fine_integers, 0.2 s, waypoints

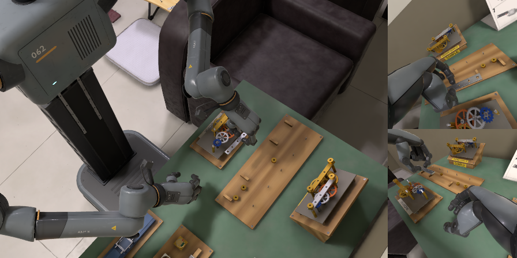R 440 19 63, -39 55 -74, 89 41 -16, 30, tips 17 23 123, 26 70 125, 6 70 125, -15 71 121. L 505 214 109, 1 -4 -100, -98 -17 0, 2, tips 16 -32 108, 25 -56 110, 6 -45 64, -14 -43 57. Base. Camera 793 -230 1158, -35 32 -88, 75 66 -7
44042,1948,6290,-13692,-20017,-3273,3002,1707,2348,12346,2560,6985,12468,560,7014,12453,-1469,7055,12118,50455,21425,10945,23850,-20003,528,171,1640,-3223,10839,2471,-5576,10957,560,-4511,6392,-1355,-4281,5657,0,0,0

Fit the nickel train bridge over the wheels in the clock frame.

44041,1953,6291,-13683,-20031,-3288,3021,1713,2319,12350,2552,6935,12494,560,6957,12458,-1496,7012,12121,46287,21466,10843,24240,-19800,199,40,1883,-4401,10305,2372,-4492,10264,560,-4513,6383,-1354,-4284,5650,1,0,1
